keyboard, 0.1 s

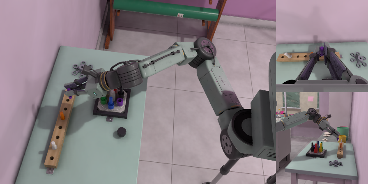R -175 908 623, -82 56 12, 14 0 99, 11. Base. Camera 1054, 5 82 57, 100 -7 0

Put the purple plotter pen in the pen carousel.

> d23 r2 w4 q1 x3
